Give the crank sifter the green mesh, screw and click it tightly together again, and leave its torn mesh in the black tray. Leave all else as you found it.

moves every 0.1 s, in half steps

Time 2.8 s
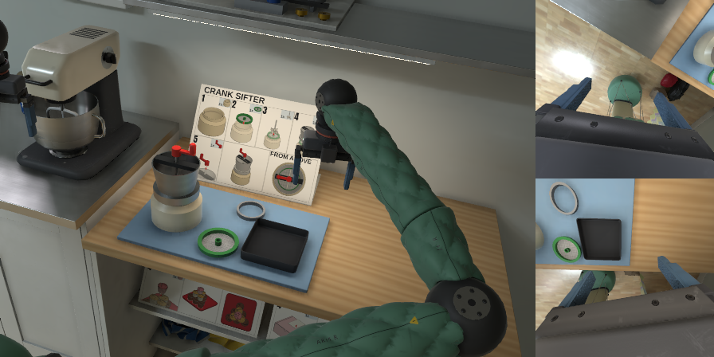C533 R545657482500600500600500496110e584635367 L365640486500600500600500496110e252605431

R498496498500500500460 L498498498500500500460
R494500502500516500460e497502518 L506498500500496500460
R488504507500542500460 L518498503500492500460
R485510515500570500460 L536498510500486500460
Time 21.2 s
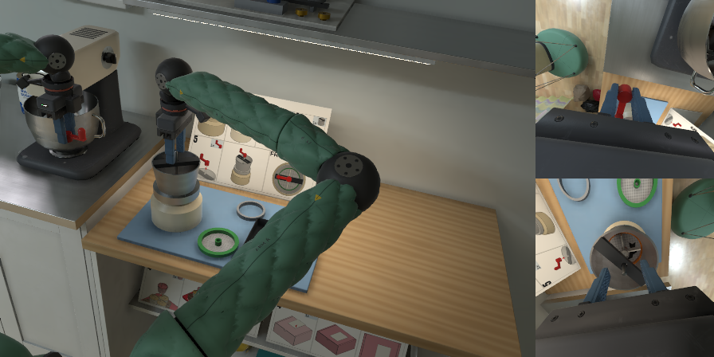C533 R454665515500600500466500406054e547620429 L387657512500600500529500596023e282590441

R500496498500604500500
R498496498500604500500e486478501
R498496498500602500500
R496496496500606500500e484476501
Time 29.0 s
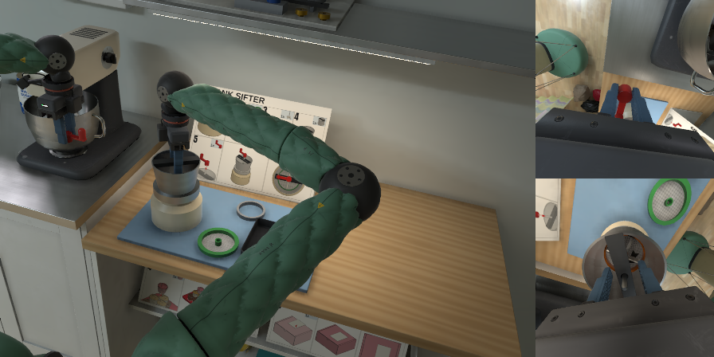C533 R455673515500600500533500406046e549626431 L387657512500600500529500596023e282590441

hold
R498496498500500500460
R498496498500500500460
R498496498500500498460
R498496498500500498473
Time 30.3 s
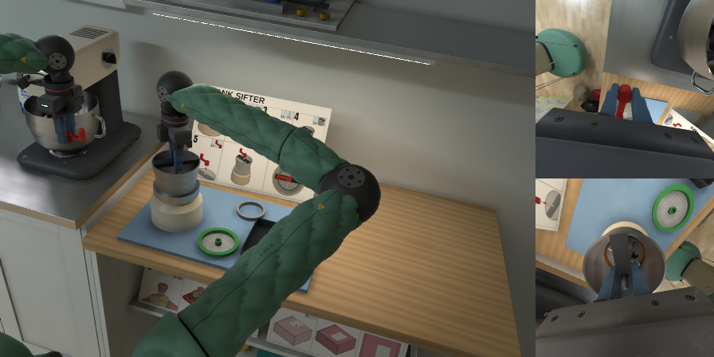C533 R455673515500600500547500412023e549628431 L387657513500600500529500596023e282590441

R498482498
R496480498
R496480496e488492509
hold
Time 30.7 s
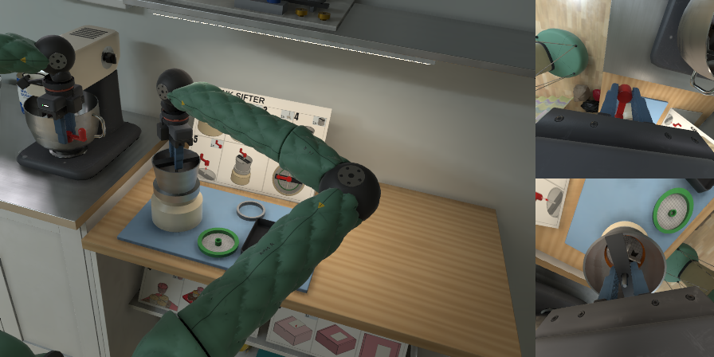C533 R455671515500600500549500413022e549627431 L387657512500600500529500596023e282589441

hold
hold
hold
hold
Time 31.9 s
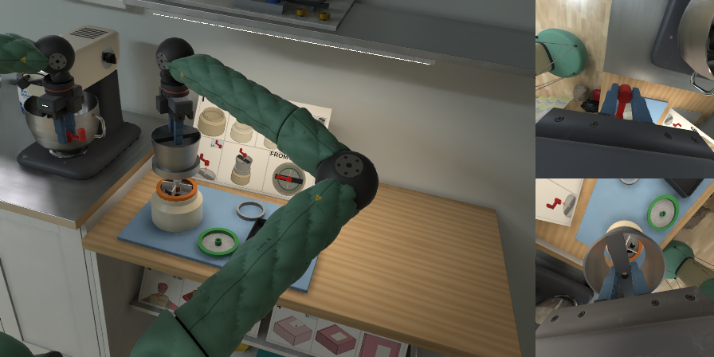C533 R455650515500600500549500413022e546620430 L387657513500600500529500596023e282590441

R514404491e484470497
R536422488e502486490
R567452481e527502475
R591482474e544518464
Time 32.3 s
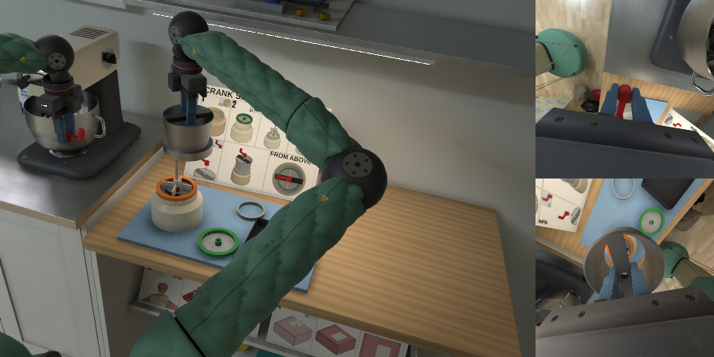C533 R465637512500600500549500413022e548615424 L387657512500600500529500596023e282589441

R603496471e554530456
R607496469e552532456
R605496469e550530454
R601496470e546530454
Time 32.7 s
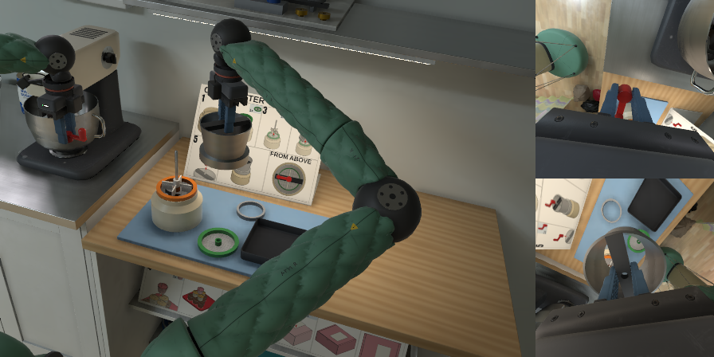C533 R489637506500600500549500413022e561621412 L387657512500600500529500596023e282589441

R601496472e542532456
R603496471e540532456
R605494469e538532454
R605494469e534532456
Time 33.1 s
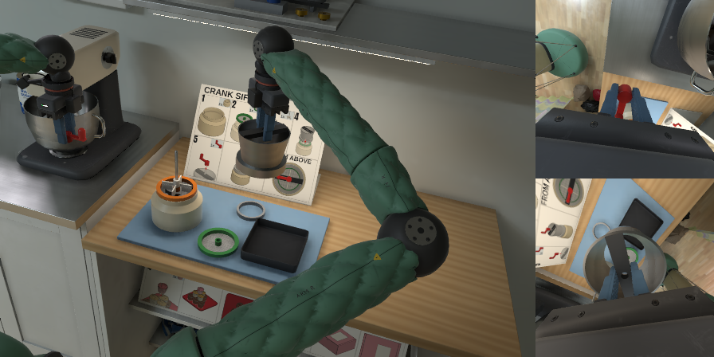C533 R512637499500600500549500413022e571628399 L387657512500600500529500596023e282590441

R603496469e530530459
R603496471e528530459
R603496471e524530465
R605494469e524530461
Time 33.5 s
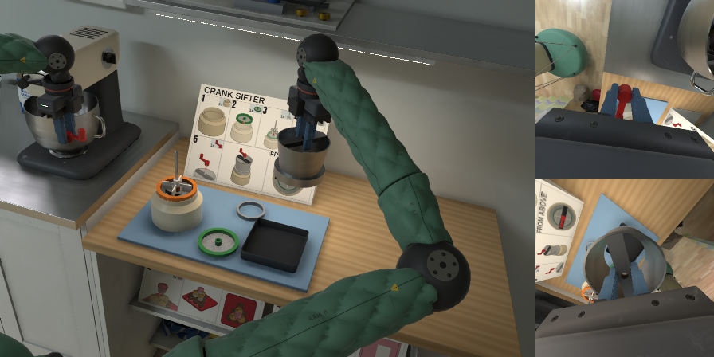C533 R536638493500600500549500413022e579635388 L387657512500600500529500596023e282590441

R605494469e520522461
R603496471e516510459
R605494469e514502455
R603496469e512500457
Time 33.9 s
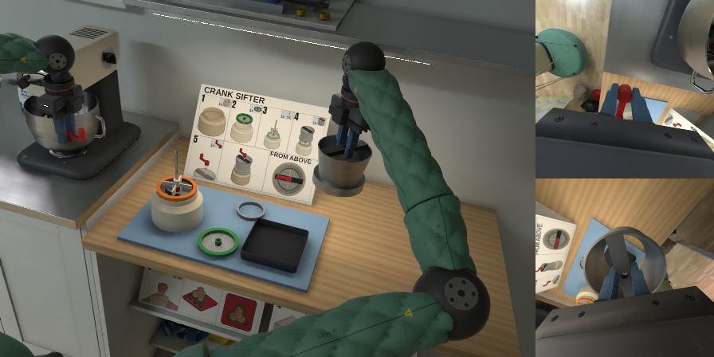C533 R559638486499600500549500413022e583638377 L387657512500600500529500596023e282590441

R589512474e511510469
R567532481e511524477
R542564488e513538479
R514588495e513544481
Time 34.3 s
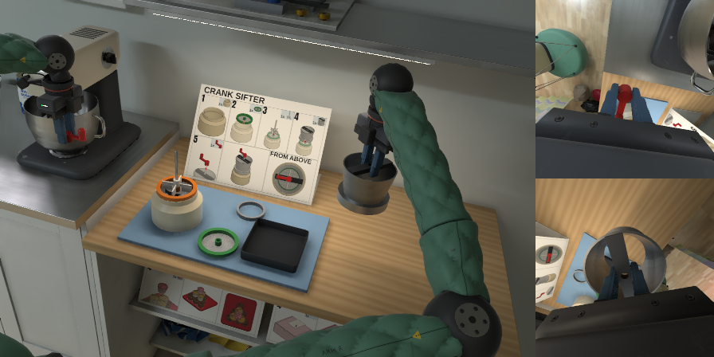C533 R572649483500600500549500413022e586644369 L387657512500600500529500596023e282590441

R500600498e511542485
R496606496e509538486
R496604496
R496606496
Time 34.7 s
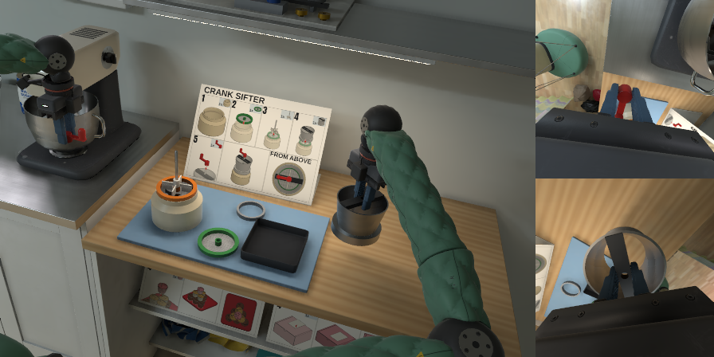C533 R572673483500600500549500413022e589653363 L387657512500600500529500596023e282590441

R496604498
R498604498
R498588498
R498566498
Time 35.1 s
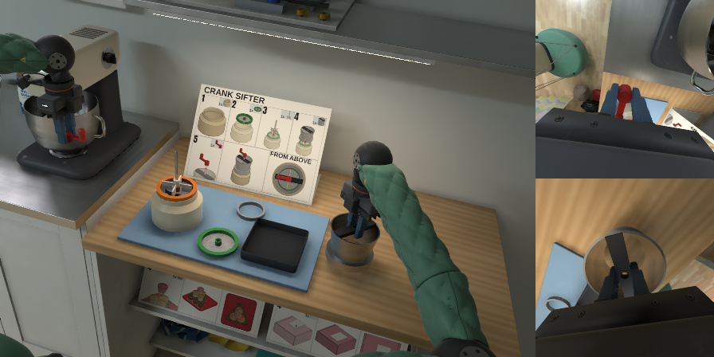C533 R572694483500600500549500413022e590661360 L387657512500600500529500596023e282590441

R498538498
R498518498e498494508
R498504498
hold
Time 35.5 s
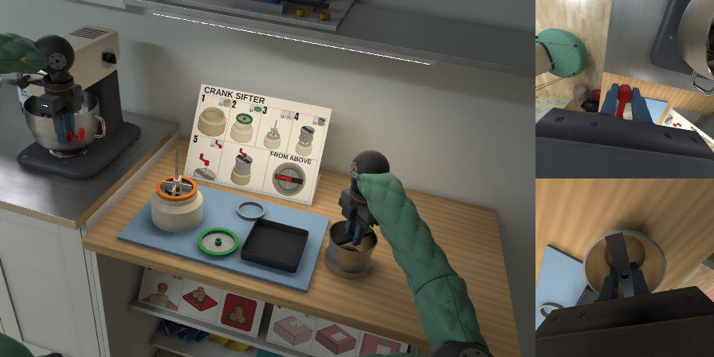C533 R572699483500600500549500413022e591662359 L387657512500600500529500596023e282590441

R498498496
hold
R498498498500500500514
hold
hold
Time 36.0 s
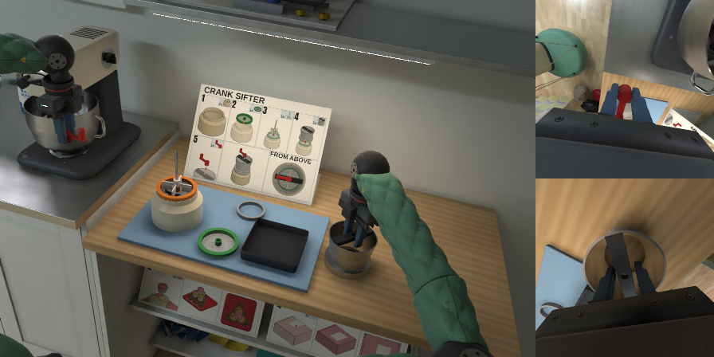C533 R572699483500600500549500413036e591662359 L387657512500600500529500596023e282590441

hold
R498492498
R498470496
R498444496
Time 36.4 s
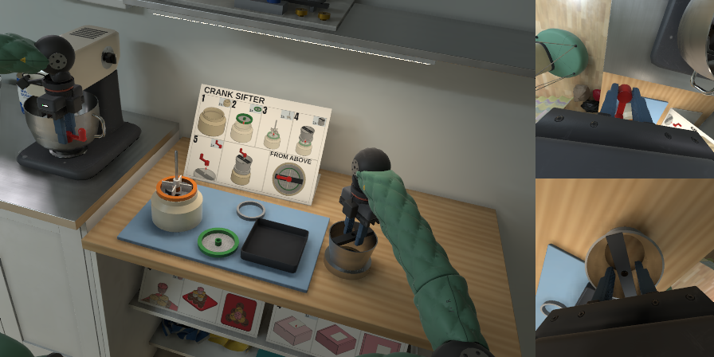C533 R572695483500600500549500413036e591662359 L387657512500600500529500596023e282590441

R498416498
R498396498
R496390498e491460528
R492392500e489454530
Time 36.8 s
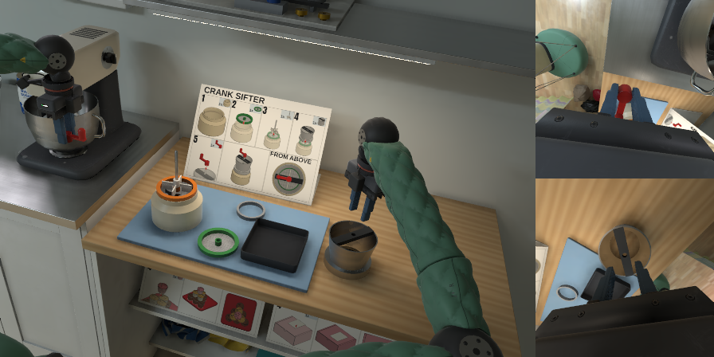C533 R572674483500600500549500413036e590656362 L387657512500600500529500596023e282590441

R478396503e487452533
R458404508
R431428515
R409454522
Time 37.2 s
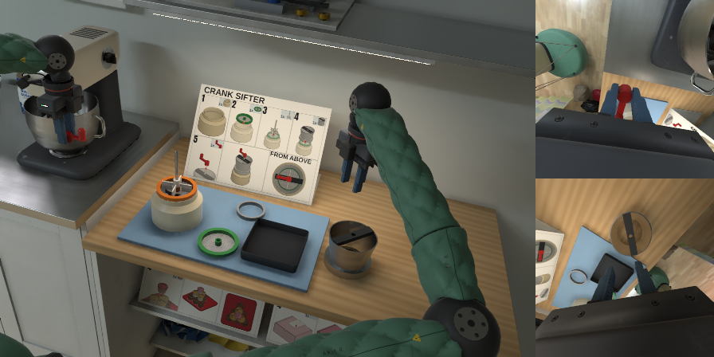C533 R561657486500600500549500413036e587647369 L387657512500600500529500596023e282590441

R399476524e478456551
R397490523e478462549
R395496523e476464551
R393498525e474466555
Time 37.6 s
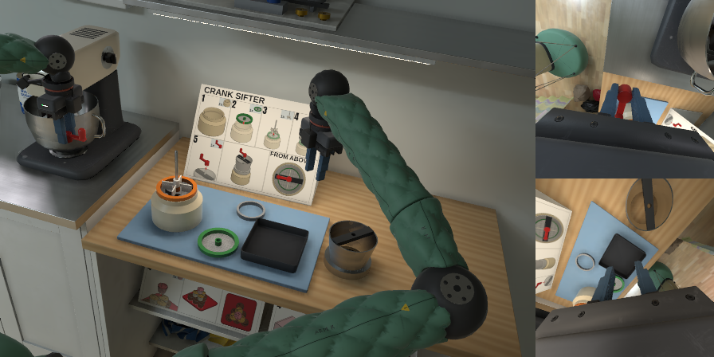C533 R539656492500600500549499413036e583639378 L387657512500600500529500596023e282590441

R393496525e472464555
R393496525e469464559
R393496525e465464562
R397496525e463466562
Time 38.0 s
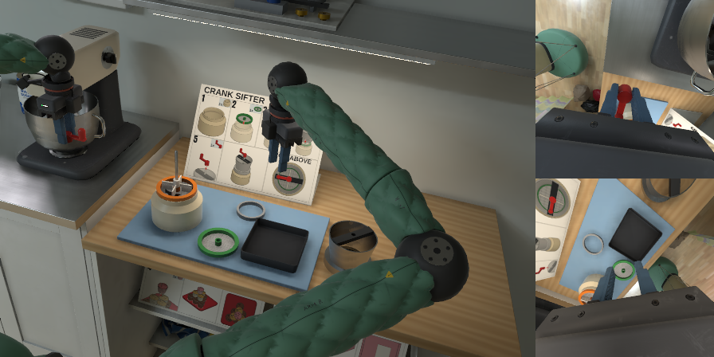C533 R516655498500600500549500413036e577631389 L387657512500600500529500596023e282590441

R395496523e459464564
R397496523
R395496525
R395496525e449470568
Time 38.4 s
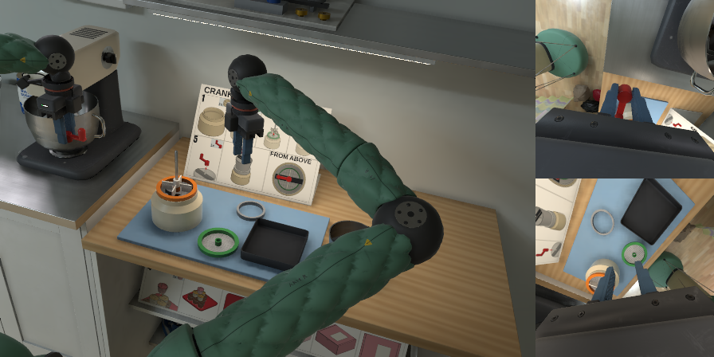C533 R494655504500600500549500413036e568623402 L387657512500600500529500596023e282590441

R395496525e443466569
R395496525e441470569
R395496525e439474569
R397498523e437478567
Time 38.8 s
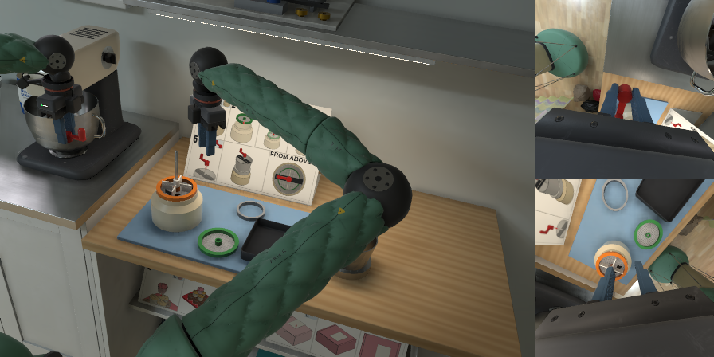C533 R472655510500600500549500413036e557616414 L387657512500600500529500596023e282590441

R399500522e435482567
R411504520e439486561
R439508513
R464508506
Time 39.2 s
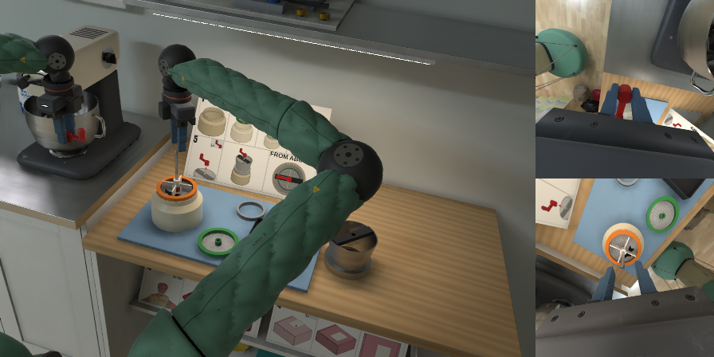C533 R456657515500600500549499413036e546612425 L387657513500600500529500596023e282590441

R484504501
R494502498
hold
hold
hold
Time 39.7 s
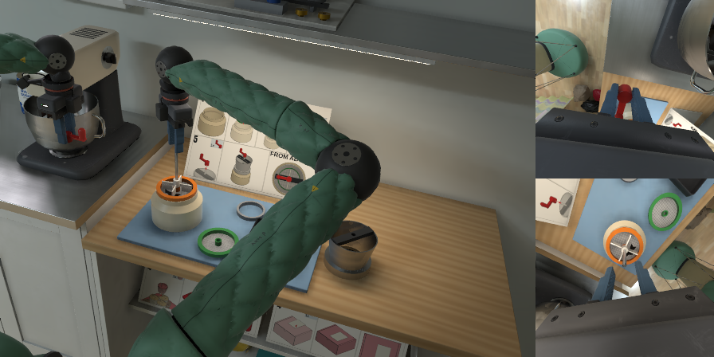C533 R455658515500600500549500413036e545612426 L387657512500600500529500596023e282589441

R498510498
R500524498
R500536498
R498540498
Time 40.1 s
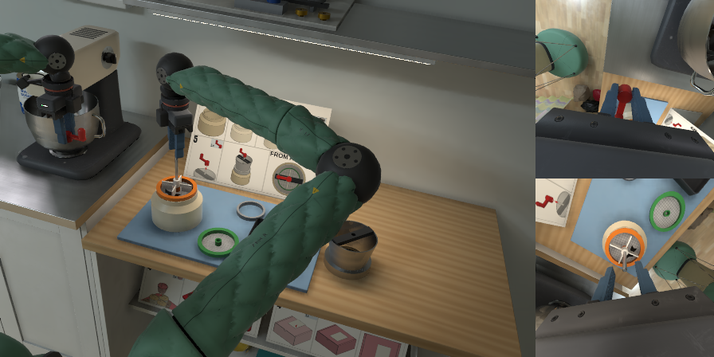C533 R455663515500600500549500413036e546614427 L387657512500600500529500596023e282590441

R498532498e497514514
R498518498
R496506496
hold
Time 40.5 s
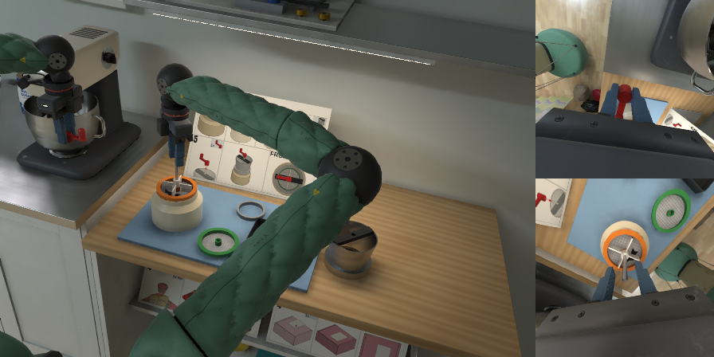C533 R455669515500600500549500413036e546616427 L387657512500600500529500596023e282589441

hold
hold
R500498498500500500464
hold
hold
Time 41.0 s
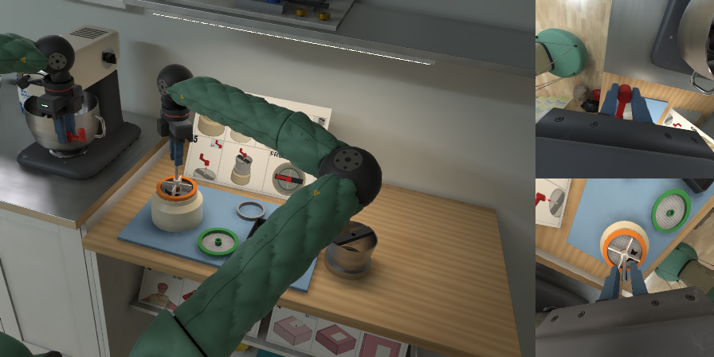C533 R455669515500600500549500413009e547616427 L387657512500600500529500596023e282589441

hold
hold
hold
R498484498
R498464498
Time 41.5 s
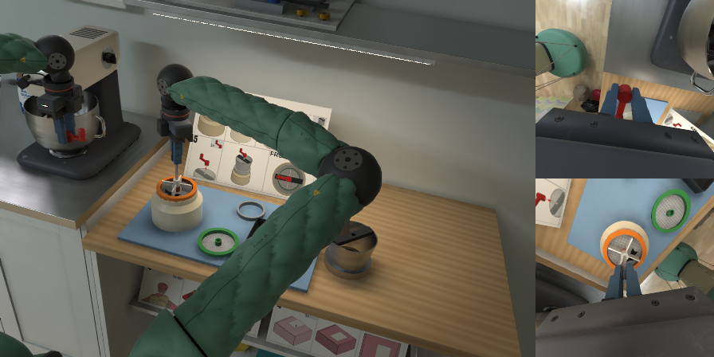C533 R455668515500600500549500413007e546616427 L387657512500600500529500596023e282589441

R512446501
R538434506e502490490
R569442513e511496483
R589466520e523512483
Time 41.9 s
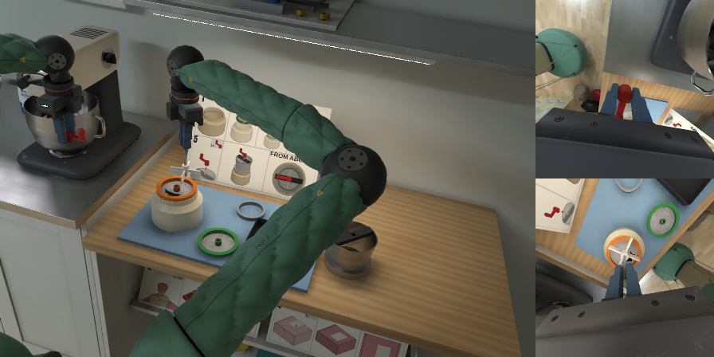C533 R463657517500600500549500413007e548613423 L387657512500600500529500596023e282590441

R599496522e527526487
R595524522e530534489
R573552517e526540497
R549578512e520542503
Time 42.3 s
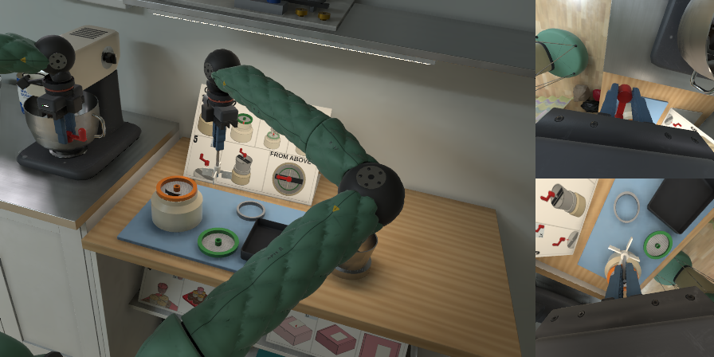C533 R483661521499600500549500413007e556619418 L387657512500600500529500596023e282589441

R524596505e514546509
R508598500e511544514
R498592496e505540518
R498576496e501532518
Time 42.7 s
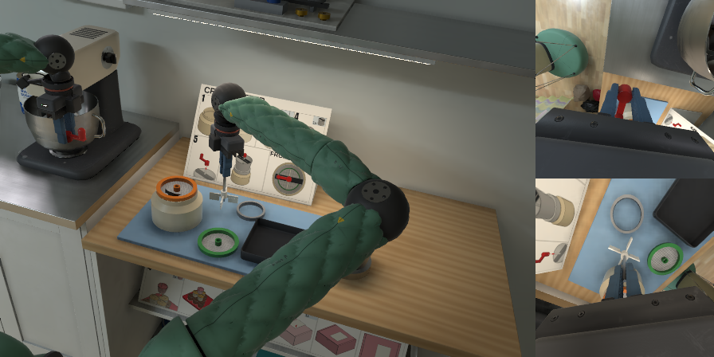C533 R486683522500600500549500413007e560628419 L387657512500600500529500596023e282590441

R498554498
R498528498
R498514496
hold
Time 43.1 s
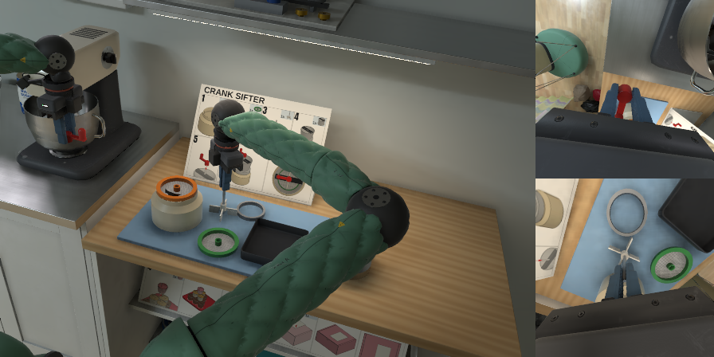C533 R487692522500600500549500413007e561631419 L387657512500600500529500596023e282590441

hold
hold
R496496498500500500535
hold
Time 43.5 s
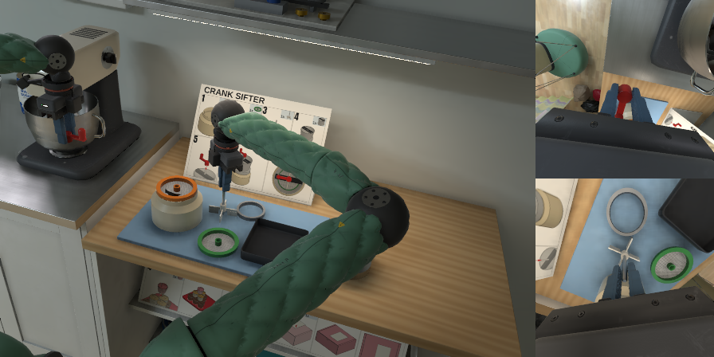C533 R486692522500600500549500413024e561631419 L387657512500600500529500596023e282590441

R498496498
hold
hold
hold
R496484498
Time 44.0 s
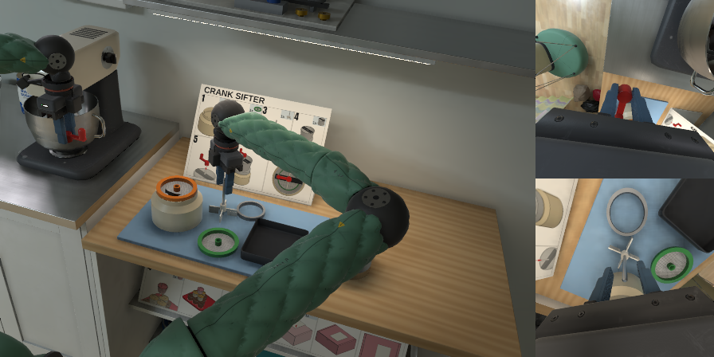C533 R486692522500600500549500413042e561631419 L387657512500600500529500596023e282590441

R490464496
R472448491
R443446484
R419456480e461470532
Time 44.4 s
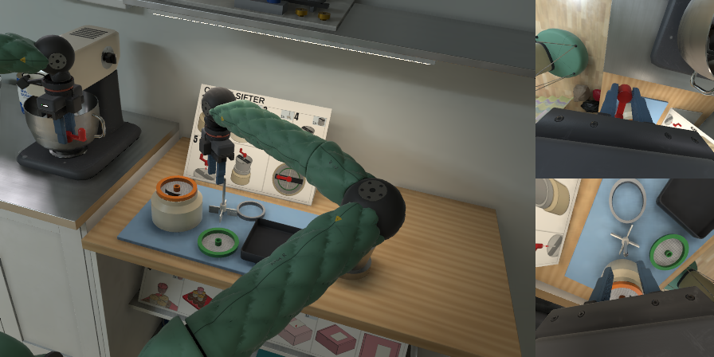C533 R478682520500600500549500413042e558628420 L387657512500600500529500596023e282590441

R405474476e456472538
R407492476e456482540
R413504478e458490540
R431506481
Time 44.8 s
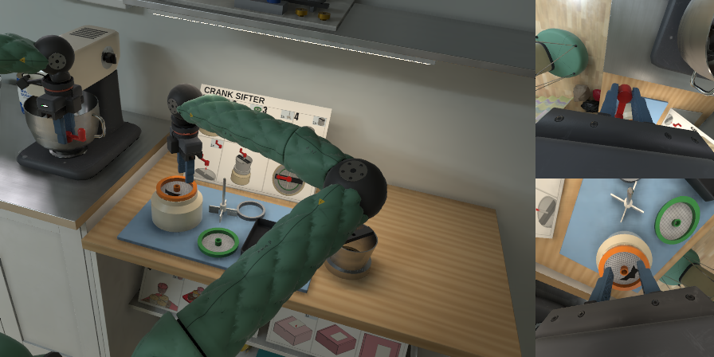C533 R459681516500600500549500413042e550622427 L387657512500600500529500596023e282590441

R457508488
R480508493
R492504496
hold
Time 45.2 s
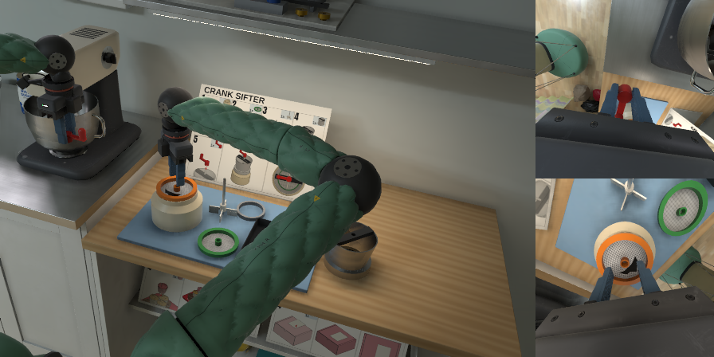C533 R455683515500600500549500413042e548622429 L387657512500600500529500596023e282590441

hold
hold
R498498498
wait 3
R498516496
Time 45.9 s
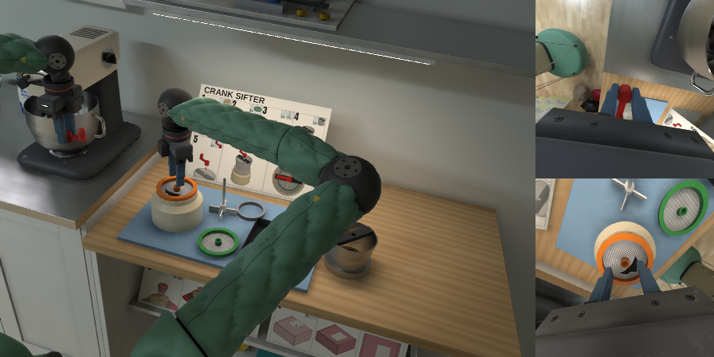C533 R455684515500600500549500413042e548622429 L387657512500600500529500596023e282590441

R498534496
R498534498
R498524498
R498512496
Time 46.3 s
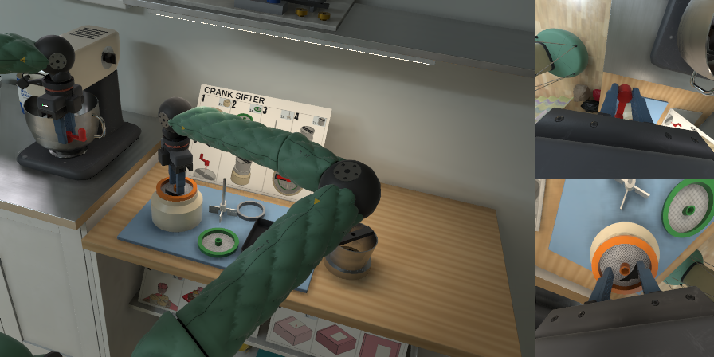C533 R455691515500600500549500413042e549625430 L387657513500600500529500596023e282590441

hold
hold
hold
R498496498502500498460
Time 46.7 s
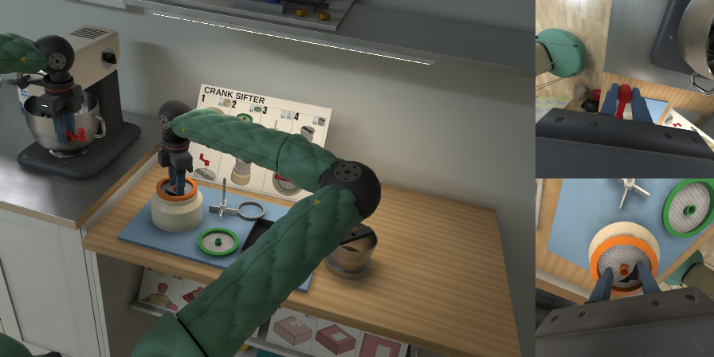C533 R455691515500600500549500413042e549625430 L387657512500600500529500596023e282590441

R498498498502500498460
R498496498500500500460
R498496498
hold
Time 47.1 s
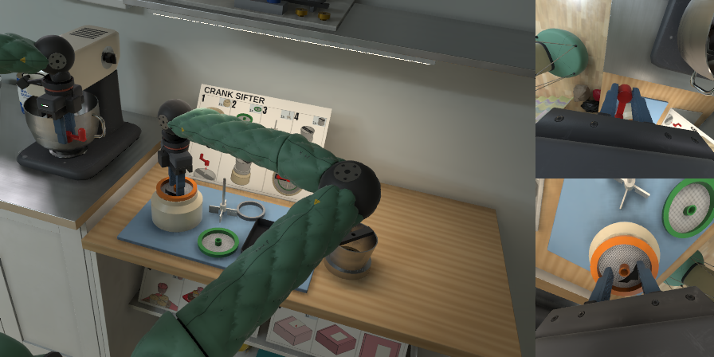C533 R455691515500600500549500413042e549625430 L387657512500600500529500596023e282590441

hold
R498496498500500500470
hold
R498494498
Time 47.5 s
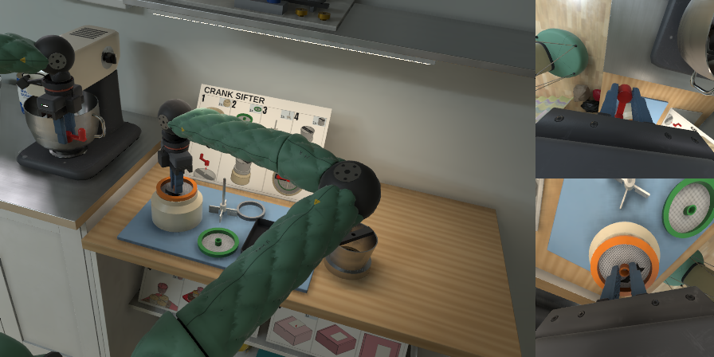C533 R455691515500600500549500413017e549625430 L387657512500600500529500596023e282590441

R500474498e490490506
R506454496
R529458485
R559476473
